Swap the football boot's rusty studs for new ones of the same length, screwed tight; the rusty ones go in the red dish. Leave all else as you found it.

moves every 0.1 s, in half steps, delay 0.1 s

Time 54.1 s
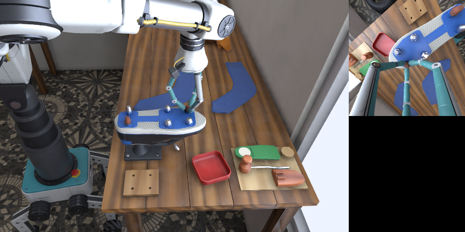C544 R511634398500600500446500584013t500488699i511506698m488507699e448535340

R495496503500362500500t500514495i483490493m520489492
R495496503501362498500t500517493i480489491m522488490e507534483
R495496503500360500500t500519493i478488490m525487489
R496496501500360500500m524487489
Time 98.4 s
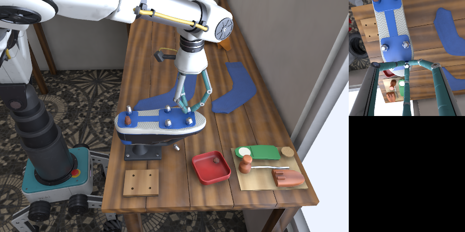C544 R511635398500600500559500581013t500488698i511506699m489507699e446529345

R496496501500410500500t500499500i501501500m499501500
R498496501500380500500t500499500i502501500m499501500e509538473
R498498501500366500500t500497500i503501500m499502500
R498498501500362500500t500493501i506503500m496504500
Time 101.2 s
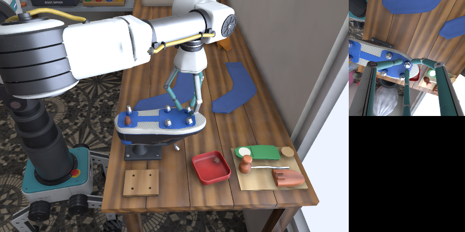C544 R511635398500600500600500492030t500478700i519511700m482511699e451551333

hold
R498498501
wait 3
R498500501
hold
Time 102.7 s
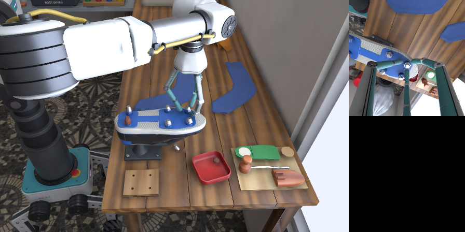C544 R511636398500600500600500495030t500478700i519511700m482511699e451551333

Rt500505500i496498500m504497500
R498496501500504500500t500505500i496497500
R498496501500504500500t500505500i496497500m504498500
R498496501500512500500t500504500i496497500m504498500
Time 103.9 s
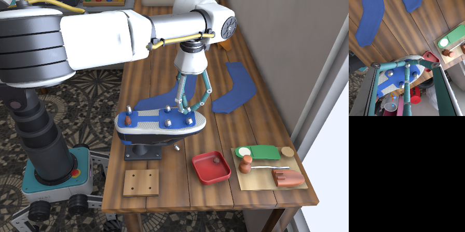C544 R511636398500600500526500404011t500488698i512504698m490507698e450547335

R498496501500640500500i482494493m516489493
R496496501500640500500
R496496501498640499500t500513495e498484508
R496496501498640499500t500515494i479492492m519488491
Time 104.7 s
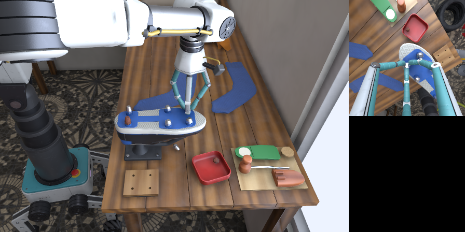C544 R511636398500600500404500471011t500488698i511505698m489505698e449540337

R496496501500624500500
R496496501500604500500t500519493
R496496501500576500500
R496496501500554500500
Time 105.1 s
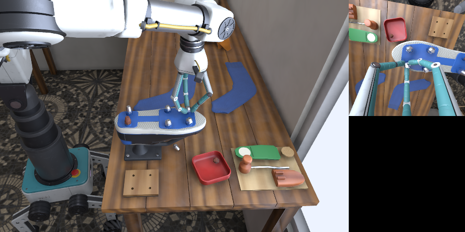C544 R511636398500600500410500543011t500488698i511505698m489506698e448535340

R496496501500538500500
R496496501500532500500
R496496501500530500500e502506499
R496496501500530500500
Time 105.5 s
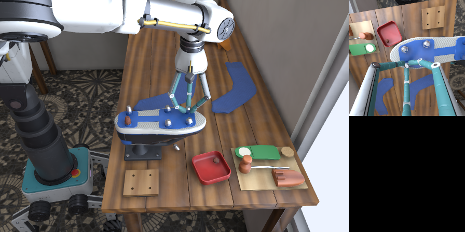C544 R511636398500600500421500562011t500488698i511505698m489506698e447534341

R496496501500528500500
R496496501500528500500i475490490m524484488
R495496503500528500500
R495496503500530500500
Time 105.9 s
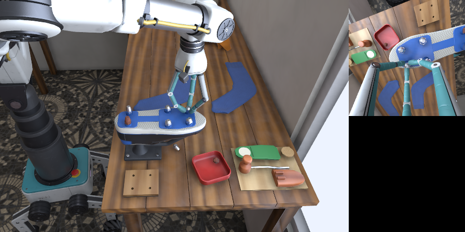C544 R511636398500600500431500573011t500488698i511505698m489506698e447534341

R495496503500530500500
R496496501500530500500
R496496501500530500500i473492489m523483488
R496496501500530500500
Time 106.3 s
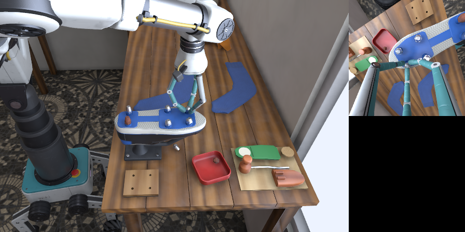C544 R511636398500600501445500584011t500488698i512504698m490507698e447532342

R495496503500530500500
R495496503500528500500m522481488e505512495
R495496503500528500500e506520487
R493496502500530500500i472494489m521480488
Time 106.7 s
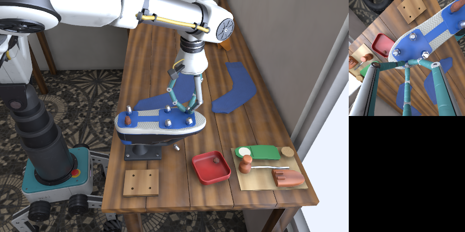C544 R511636398500600500462500593011t500488698i512503698m491508698e447532343

R493496502500530500500
R493496502500530500500i471496489m520478488
R493496502500530500500
R495496503500530500500
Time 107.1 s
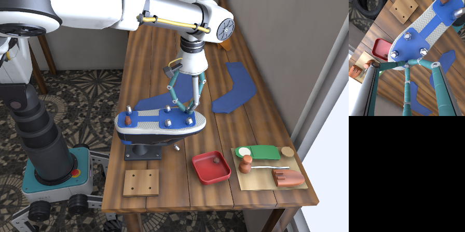C544 R511636398500600500477500597011t500488698i512503698m491508698e447532342

R495496503500530500500i471496489m520477487e502502501
R495496503500530500500
R493496502500530500500i469498489m519476487
R493496502500530500500e504510495
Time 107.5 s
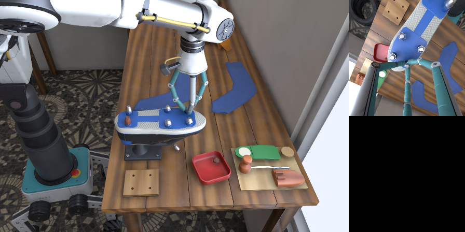C544 R511636398500600501494499600012t500488698i513502698m492509698e447531343

R493496502500530500500i469500489m518473487e505518489
R499496504500528500500i472501490m519472487
R501496502500520500500i474503491m520471487
R501496502500512500500
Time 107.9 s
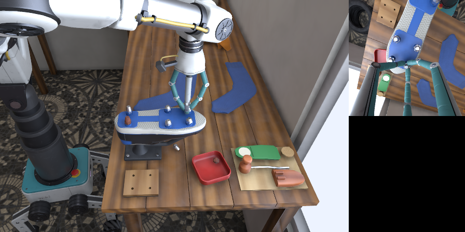C544 R510636398500600500511500599011t500489698i509501698m489510698e447532342

Ri474505491m519469486
hold
Ri474507491m518468486
hold
R502496501499492498500t500510497i489500497m512487495
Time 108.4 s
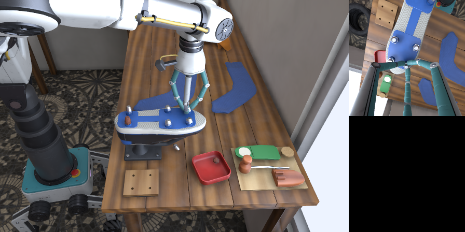C544 R510636398499600500514500599011t500489698i509501698m489510698e447532343

R502496501499476498500t500499500i500499500m501500500e505516491
R501496502500458500500i501501500m499500500
R501498502500444500500t500499500m498500500
R499496502500448500500t500499500i500502500m498500500
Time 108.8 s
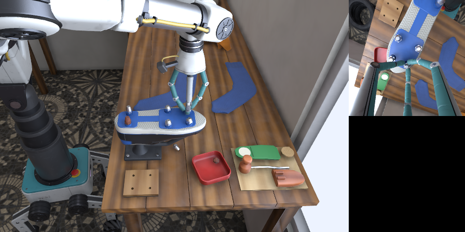C544 R510636398500600500499500600015t500486699i512501698m488511699e447533342

R499498502500464500500t500498500i501502500m497501500
Rt500493500i506506500m495501500
Rt500493500i507508500m495500500
Rt500496501i505506501
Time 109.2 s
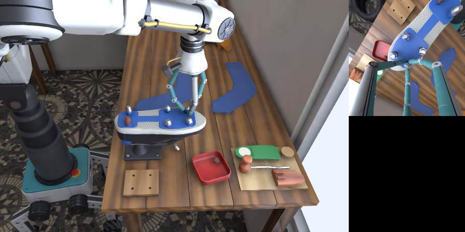C544 R511636398499600500479500598027t500479699i517508699m483512699e448535341

Rt500499501
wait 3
Rm499499500
hold
hold
R494468500499502496500
R490444499501504490500
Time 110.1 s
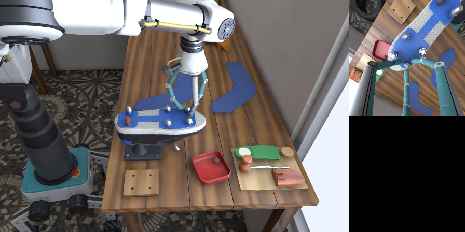C544 R511635398500600500479500598031t500478700i519511699m481510699e447534341

R474434497499510473500
R456446492499514456500e417474440
R441462488501518444500
R429472485504520441500
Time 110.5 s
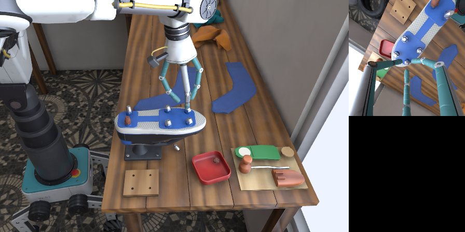C544 R508626397517599499485503599031t500478700i519511699m481510699e439530336

R420476482507524442500
R408480481510526447500
R397480476516530465500
R389480472519534484500
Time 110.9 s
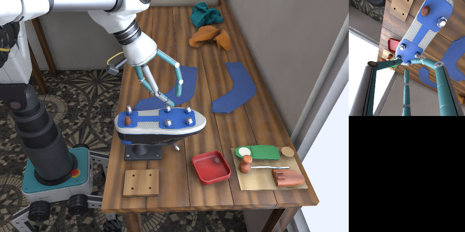C544 R494621393550586499502500600031t500478700i519511699m481510699e416529321

R396482470517536513500
R406486470515534537500
R425490478512528555500
R440494484510524563500e512516493
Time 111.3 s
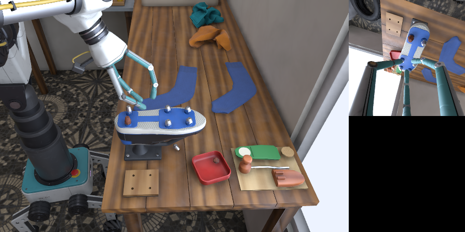C544 R479620388542591498520492598031t500478700i519511699m481510699e407535314

R456500488508520562500
R467510491505518557500
R479524494503514542500
R486536496501510525500
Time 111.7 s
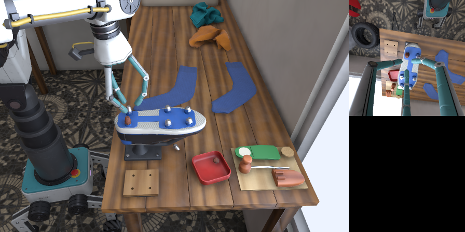C544 R469622385505600500535498594031t500478700i519511699m481510699e412534316

R492530500
hold
hold
R498498501
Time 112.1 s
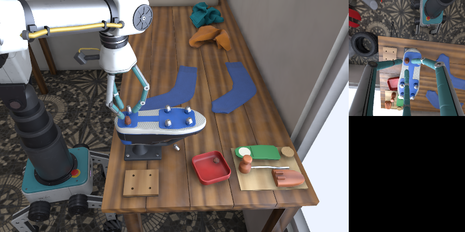C544 R468626385500600500537500593031t500478700i519511699m481510699e414535316

hold
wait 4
R498518501
R498540501
R498552501499500502500
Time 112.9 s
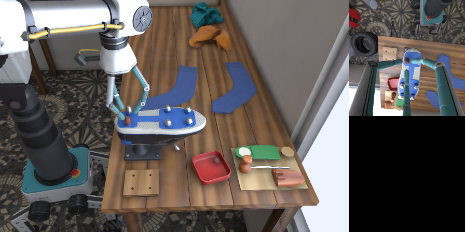C544 R468627385501600500537499593031t500478700i519511699m481510699e414535316

R497548503
R497530503
R497514503
hold
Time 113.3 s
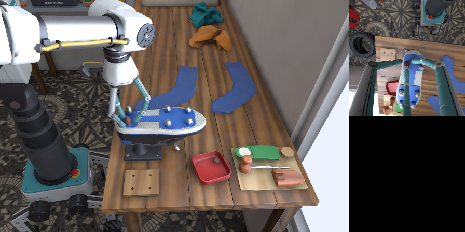C544 R468635385499600500537500593031t500478700i519511699m481510699e417536317

Rt500503500i497499500m502499500
Rt500505500i495498500m507497500
Rt500505500m504498500
Rt500505500i496498500m504498500
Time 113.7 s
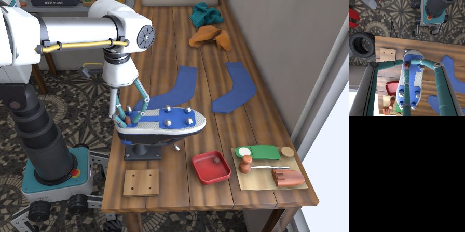C544 R468636385500600500537500593021t500483700i515509699m486508699e417536317

Rt500504500i496497500m503498500
Rt500504499i496497499m504497499
Rt500509496i488493495m512493495
Rt500514495i483491493m518490493
Rt500512495i484491493
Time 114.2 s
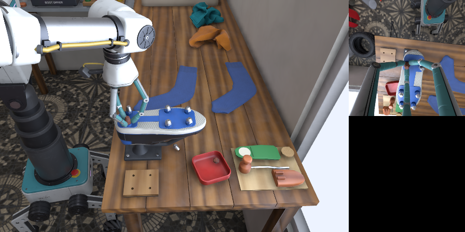C544 R468636385500600500537500593012t500488698i511506699m488507699e417536317

Rm517490493
Rt500511496
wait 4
R498494501
hold
hold
R497494503498492499500
R497494503498482499500
R498494501500474500500
R498494501500472500500m518492493
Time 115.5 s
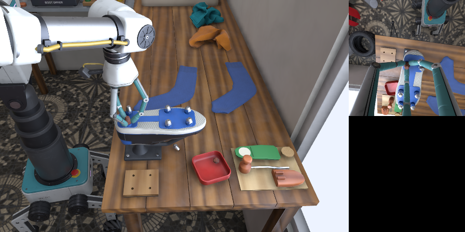C544 R468636385500600500533500594012t500488698i510506698m488506699e417536317

R498494501500474500500
R499496502500476500500t500512496i485488493m520492492
R499496504500476500500t500514495i483486491m523491490e501522488
R499494502501476498500t500516494i481484490m526490489
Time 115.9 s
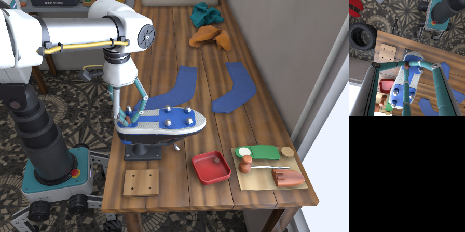C544 R468636385500600500518500598012t500489698i509508698m487505699e418538316

R499494502501476498500t500517493i480483489m528490488
R499494502500476500500t500517494i481482490m528491488
R499494502500478500500m529492488
R499494502498478499500i483480490m530493488
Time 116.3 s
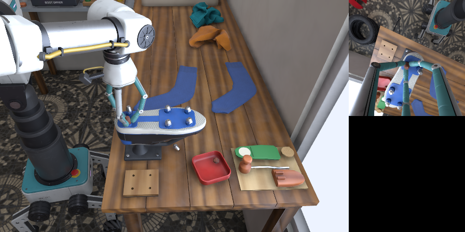C544 R467636385500600500505500600012t500489698i508508698m487504699e418540315

R499496502498476499500
R499496504500476500500i483479490m530495488
R499494504500474500500
R499494502501472498500
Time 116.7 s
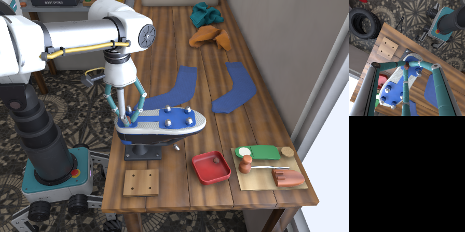C544 R467636385499600500492500600012t500489698i508508698m487504699e418540315

R499494504501470498500
R495496503500468500500i479484489m526490489
R493496502500458500500i474490488m519485490
R491496502500444500500i473491489m517484491
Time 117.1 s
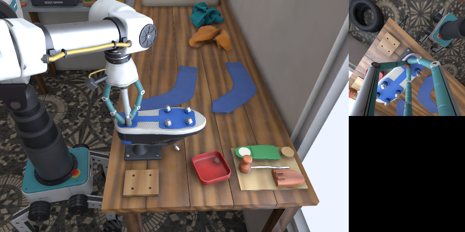C544 R468635385500600500475500597012t500489698i515500699m495510698e418542314

R491496502500424500500i472491488
R493496502498406501500i473491488m518484490
R494496500498386501500e506534487
R496496501498374499500
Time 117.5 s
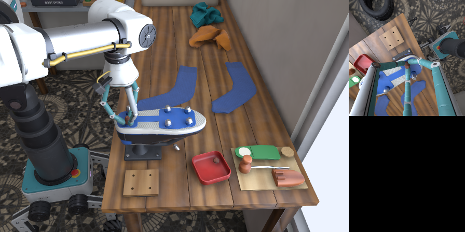C544 R468635385500600500440500580011t500488698i513503699m492508699e419544313

R496496501500366500500i475490489m521485489
R496496501500364500500
R496496501500362500500t500511497i483493494m515490493
R495496503500362500500t500513495i482491492m519489491
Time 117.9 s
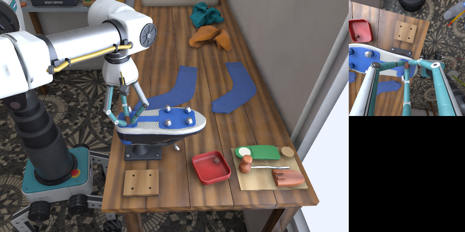C544 R468635385500600500401500516011t500488698i511505698m489506699e420549312

R495496503500362500500t500511496i484492493m516491493e503530490
R497496503500362500500t500513495i483492493m518490492
R497496503500360500500t500515495i480491492m520489491
R496496501500360500500t500517494i478489490m522487490
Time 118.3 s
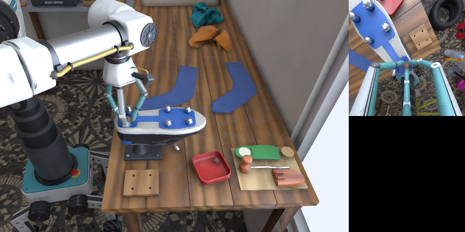C544 R468635385500600500426500432012t500488698i511505699m489506699e420552311

R496496501500362500500t500515495i480491491m519488491
R496496501500362500500t500517494i477489490m522487489e500524494
R496496501500362500500t500518493i476489489m523486488
R495496503500362500500m523486489
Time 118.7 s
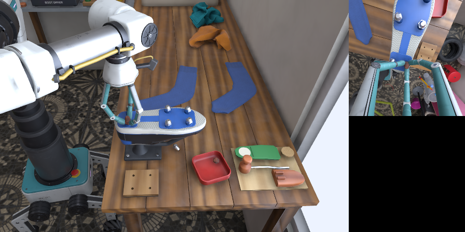C544 R468635385500600500488500401011t500488699i511505698m490506698e421554310

R496496501500362500500
R496496501500362500500e500522494
R496496501500360500500
R496496501500360500500
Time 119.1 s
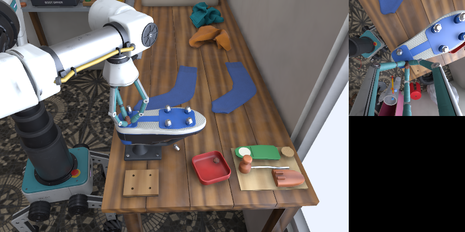C544 R468635385500600500571500430011t500488698i511505698m490506698e421556310

R498496501500362500500
R498496501500362500500
R498496501500362500500e500520494
R498496501500368500500t500513496i480490491m519487491
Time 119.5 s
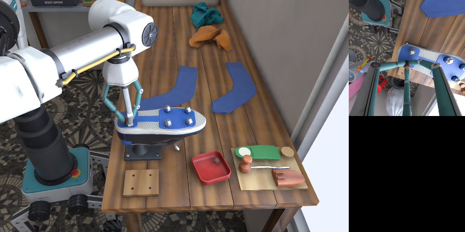C544 R468635385500600500600500503011t500488698i511506698m489506698e422558310

R498496501500406500500t500510497i484492493m516489493
hold
Rm516490493
hold
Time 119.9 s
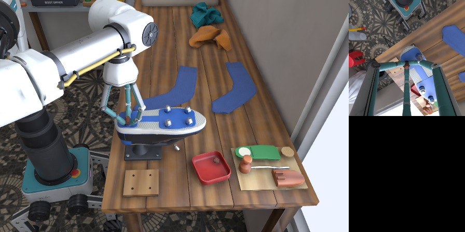C544 R468635385500600500586500550012t500488698i511506699m489506699e422559309

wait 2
Rt500506498i492496497m508495497
R496496501500508500500t500499500i500500501m500500501
R496494501500546500500i501500500m499500500
R498490501500590500500t500498500i501501500m499500500
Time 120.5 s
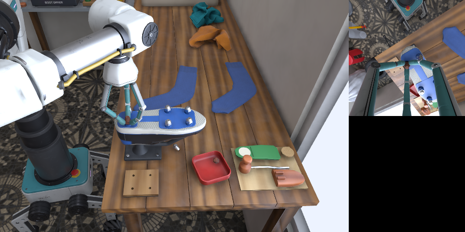C544 R468635385500600500587500549015t500487699i512506699m488507700e422559309

R498486501498620499500t500498500i501501499m499500499
R499484502499634498500t500497500i501501499m498501499e494496498
R498488501499638498500t500494501i505503500m495503500e495504496
R498492501501640498500
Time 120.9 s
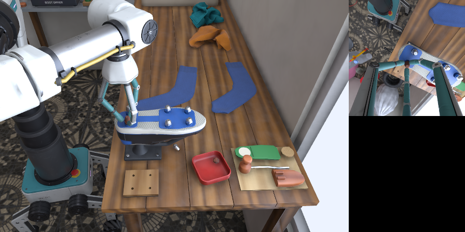C544 R468634385500600500600500494018t500485699i514507699m486508699e421557310

R498496501500638500500t500496501i504503501
R497498503500638500500t500498500
R497498503500638500500
R497498503500640500500
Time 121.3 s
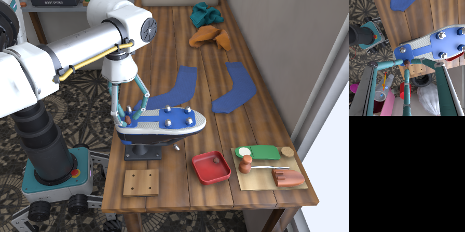C544 R468633385500600500564500423029t500479700i519510699m482510699e421555310

R498496501500640500500e493500496
R499496502500640500500
R499498502500640500500
R498498501498640499500
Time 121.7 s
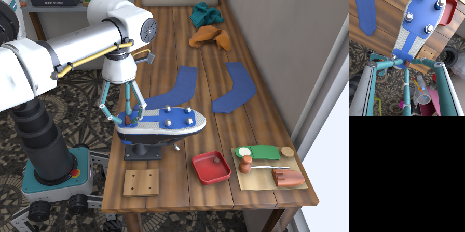C544 R468633385499600500488500401030t500478699i519511699m482510699e421553310

R498498501498638499500e494496498
R497496503499638498500
R497498503501638498500
R498498501500640500500
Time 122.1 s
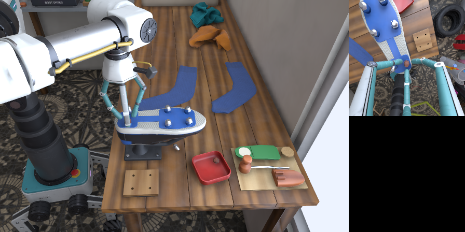C544 R468633385500600500414500449030t500478699i519511699m482510699e420550311

R498498501500640500500
R498496501500640500500e491488502
R498496501500640500500
R498498501500638500500
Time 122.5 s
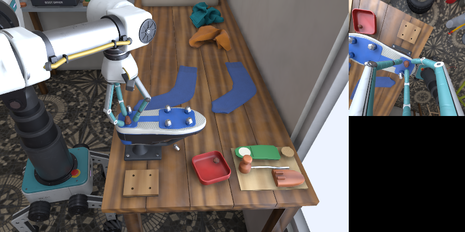C544 R468633385500600500404500528030t500478699i519511699m482510699e418546312

R499502502500638500500e494482507
R497506503500638500500
R497508503500640500500
R498508501500632500500t500502500i498499500m502499500e494478509
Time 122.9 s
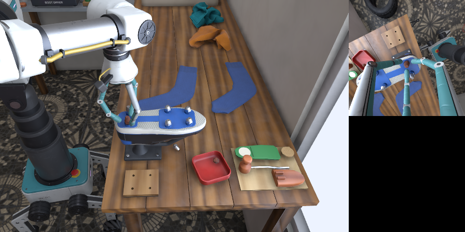C544 R468634385500600500445500584030t500478699i519511699m482510699e418543314

R499504502500594500500t500505500i496498500m504498500e496488505
Ri496498500
R498500501500516500500t500505500i496498500m504498500
R498498501500494500500t500505500i496497500m504498500
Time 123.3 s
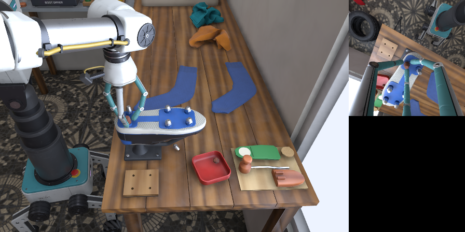C544 R468635385500600500503500600021t500483699i515509699m486508699e417539316

R498498501500452500500t500502499i497498499m502499499
R498496501500410500500t500507497i490494496m510494496
R498498501500380500500t500513495i483490493m518490493
R498498501500366500500m518491493e507542483
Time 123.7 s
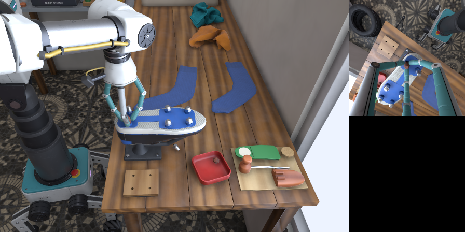C544 R468635385500600500481500598014t500487698i511507699m487507699e418541315

R497496503498362499500
R497496503500360500500i486490494
R497496503500360500500
R497498503500360500500
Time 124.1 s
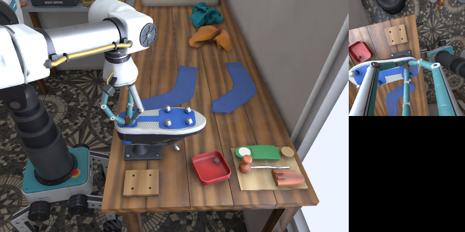C544 R468635385500600500417500555012t500488698i510506698m488506699e419545313

R497496503501362498500t500514495i483489492m520491492e502538486
R497496503500362500500t500512496i485491494m517493494
R496498501500362500500t500513496i484490493m518492493
R496496501500360500500t500515495i480489492m519490492
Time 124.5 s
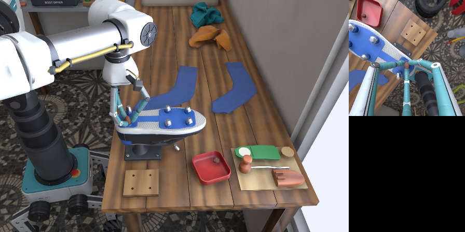C544 R468635385500600500403500478012t500488698i511505698m489506698e420549312

R496498501500360500500t500517494i478488490m522488490
R498498501500360500500t500518493i477488489m523487489
R498498501500360500500e501530490
R496498501500360500500
